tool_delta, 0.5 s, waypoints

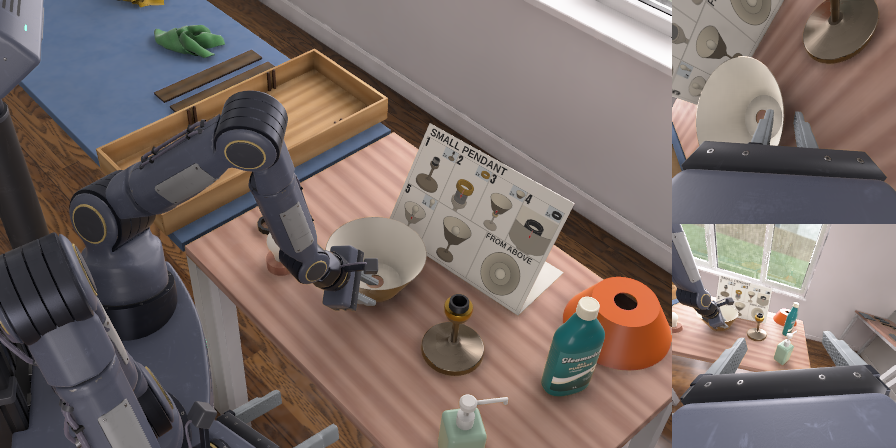R -51 985 640, 75 17 64, 66 -34 -67, 110. L 61 1244 1087, 53 78 34, -14 48 -87, 29. Base. Camera 1323, 0 70 71, 100 0 0

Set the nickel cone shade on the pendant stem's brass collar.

R500500500500500500500 L500500509499500500488 B500500500
